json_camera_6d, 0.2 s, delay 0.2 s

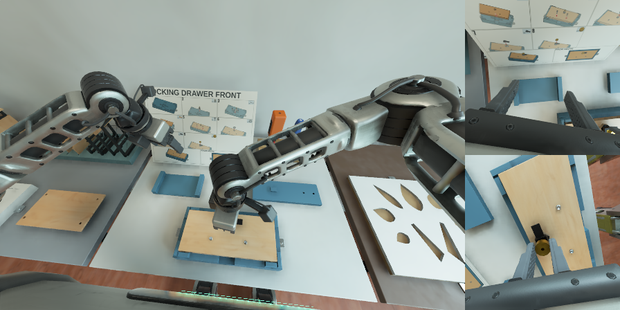R -6 172 425, 0 65 76, -23 74 -64, 25. L -198 -29 469, 13 37 92, 93 28 -24, 80. Base. Camera 533, 0 -65 -76
{"right": {"position": [-0.006, 0.172, 0.425], "rotation": [0.974, 0.172, -0.147, -0.226, 0.737, -0.637], "gripper": 0.025}, "left": {"position": [-0.198, -0.029, 0.469], "rotation": [0.352, -0.885, 0.306, 0.927, 0.284, -0.245], "gripper": 0.080}, "base": [0.000, 0.000, 0.000]}

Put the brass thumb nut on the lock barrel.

{"right": {"position": [-0.006, 0.176, 0.429], "rotation": [0.974, 0.173, -0.146, -0.226, 0.737, -0.637], "gripper": 0.000}, "left": {"position": [-0.198, -0.029, 0.469], "rotation": [0.352, -0.885, 0.307, 0.927, 0.284, -0.245], "gripper": 0.080}, "base": [0.000, 0.000, 0.000]}
